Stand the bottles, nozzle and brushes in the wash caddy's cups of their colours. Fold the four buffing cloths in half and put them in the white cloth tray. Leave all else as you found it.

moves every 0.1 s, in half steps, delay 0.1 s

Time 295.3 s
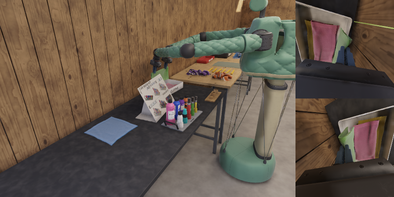C523 R541644785481597516574525437004e661567839 L509644748482597516426475562005e576566625

R492542505 L492540505
R495528503e477520479 L497528502e505526537
R499512498 L497512499
L501500497501500502500
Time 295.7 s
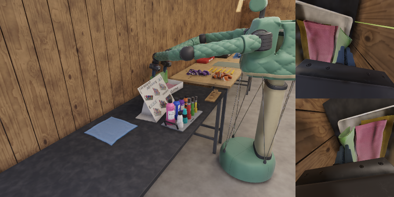C523 R539653787480597516574526438004e660571838 L507653749481597516426475562005e577572629

hold
R502496499
hold
hold
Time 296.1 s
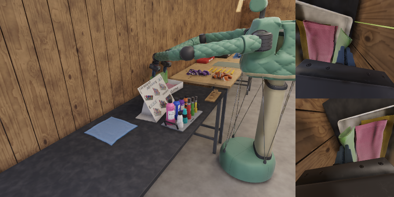C523 R539653787480597516574526438004e660571838 L507652749481597517426474562005e576572629

hold
hold
hold
hold
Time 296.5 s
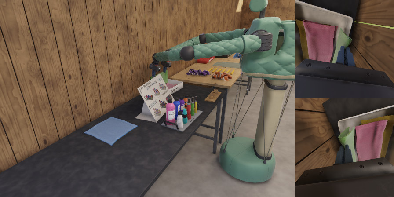C523 R539653787480597516574526438004e660571838 L507653749481597517426474562005e576572629

hold
hold
hold
hold
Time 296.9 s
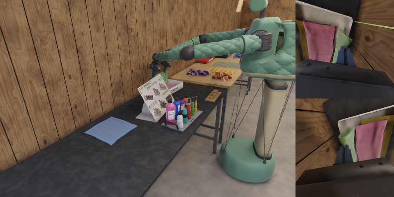C523 R539653787480597516574526438004e660571838 L507652749481597517426474562005e576572629

hold
hold
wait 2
R506494494 L506496494
R510494489 L510494489
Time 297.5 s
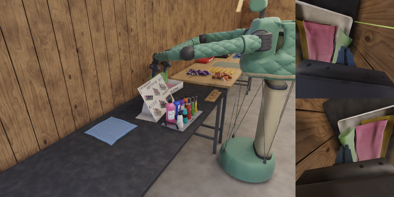C523 R539653787480597516574526438004e660571838 L507653749481597517426474562005e576572629

R512500485 L514500484499500503500
R514508484 L514508484
R513518487 L513518487
R511522491502502499500 L511524491
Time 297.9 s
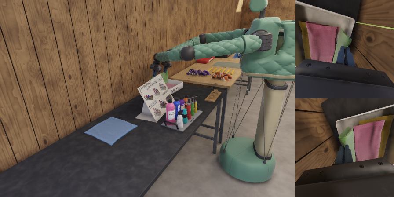C523 R541653785480597516574526438004e660572838 L509653747480597517426474562005e576572626

R511524491 L512524490
R513522487 L515522486
R518520484 L517518482
R522514482501500502500 L519516481
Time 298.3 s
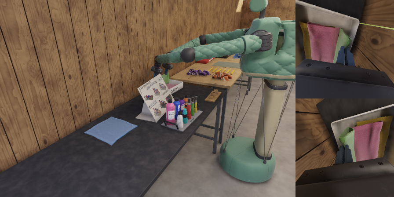C523 R543659783481597517574525437004e660575838 L511659745480597516426474562005e577574624

R522512482 L522514482
R522514482 L522514482
R522514482 L522514482e503514498
R522514482 L520514480e502512499
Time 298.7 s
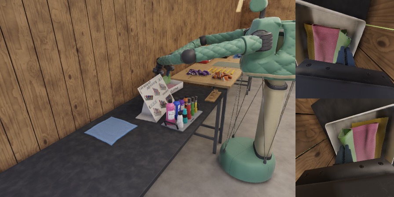C523 R547662780480597517573526437004e661577838 L515663742480597516426474562005e577576620

R520514483e487512487 L519512481
R522516482 L522514482
R522512482 L522514482
R522514482 L522514482
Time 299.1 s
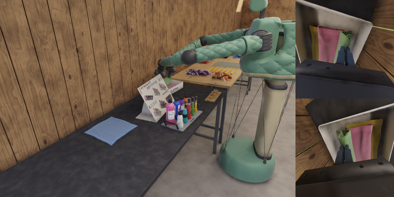C523 R551666776480597517573526437004e661578838 L519666738480597516426474562005e577576616

R520514483 L520514480
R520514483 L520514483500502500500
R520516483 L520516483
R520516483 L520516483
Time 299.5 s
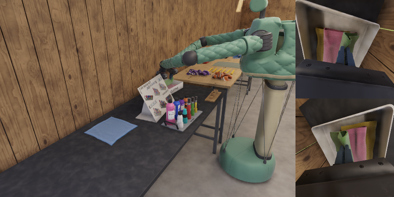C523 R555670773480597517573526437004e662580839 L523670735480597517427474563005e577578612

R521518484 L520518483499500498500
R521516484499500498500 L520518483
R520516483 L520516483
R518516484 L518516484
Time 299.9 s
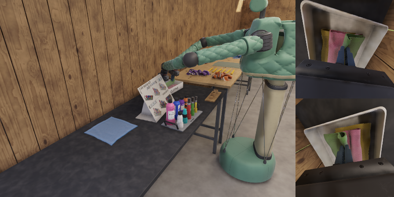C523 R559674770481597516574525437004e663583839 L527674732481597516427475563005e578580609

R520518483 L520518483499500498500
R519518485499500498500e490514488 L518518484e501514509
R519520485 L518518484499500498500
R518518487 L519518485499500498500
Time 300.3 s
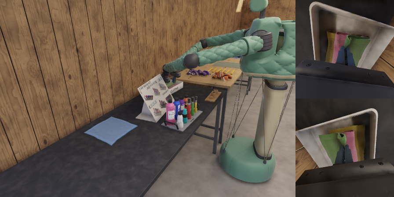C523 R562678767482597516574524437004e663585838 L530678729481597516426476563005e579582606

R516514488 L516514488
R511508491500502500500 L511508491
R507504493 L507504493
hold
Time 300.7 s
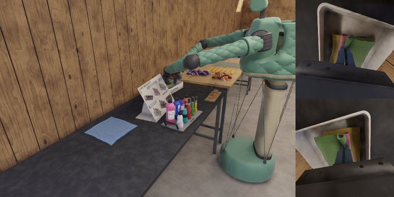C523 R565682764482597515574523437004e663587838 L533682726482597515426477563005e579583604

R502496499500500500500
hold
R502496499500500500536 L502496499497500499535
hold
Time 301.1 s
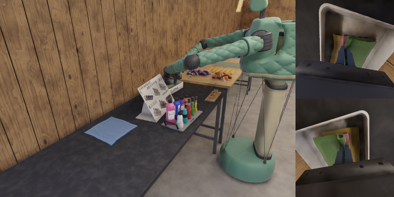C523 R565682764483597515574523437004e663587838 L533682726482597515426477563005e579583604

L502496499500500500500
hold
hold
hold
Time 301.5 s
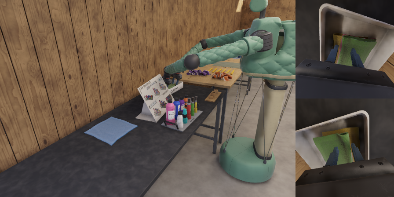C523 R565682764483597515574523437040e663587838 L533682726483597515426477563040e579583604

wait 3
R503494498 L503494498
R505492497500498500500 L505490497
R507490496 L507488496
R507490496 L507490496497498499500
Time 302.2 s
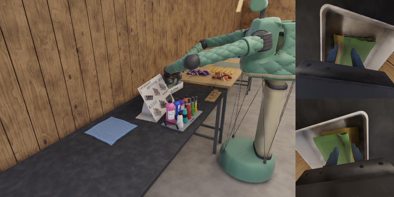C523 R566681764483597515574523437040e663587838 L534681726483597515426477563040e579583604

R505492497499500498500
L502496499500500500500
L502498499
hold
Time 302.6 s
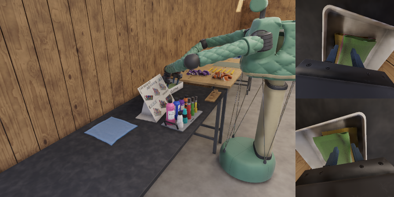C523 R566681763483598514575522437040e663586838 L534681725483598514426478563040e579582604

R502496499500500500506 L503494498500500500506
R502486499 L503484498499500498500
R502472499 L503472501
R502454499499500498500 L503456501499500498500
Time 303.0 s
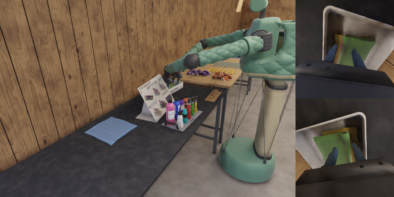C523 R566679763484598514575522437046e663586838 L534679725483598514425479563046e579582603

R503442498498500497500e493476500 L503442498498500497500e495476510
R503426498495500496500e495468503 L504424495497500495500
R503414498495498496500 L507414496496498493500
R502410496496496493500 L510410494494496494500
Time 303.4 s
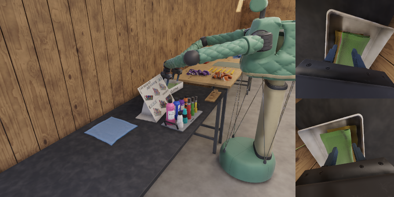C523 R566666763486598512575519437046e664580840 L535666725486598512425482563046e578575602

R502414496496494493500 L512414493494494494500
R501414497496492493500 L514412491496492493500e495464510
R502412496496492493500e492464498 L517414489496492493500
R503414493496492493500e491464496 L517414489496492493500
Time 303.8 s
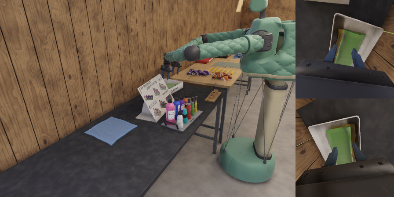C523 R567649763490599508579513440046e665573842 L537649724490599508421487560046e578567601

R501416494496492493500e490466495 L517416489496492493500
R504416495496492493500 L517416489495490492500
R504416495496492493500 L516416488493490493500
R501414494496490493500 L517414489496492493500
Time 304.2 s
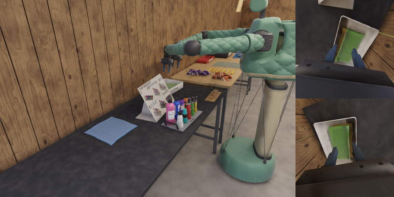C523 R567632762494600504583508444046e665564843 L540632722494600504417493555046e578557599

R501418494496490493500 L517418489496492493500
R503428493496492493500e484476489 L515428490496492493500e499476513
R501438494497494495500e487476487 L514436491497494495500e498476515
R502454496498496497500 L510454494498496497500e498486515
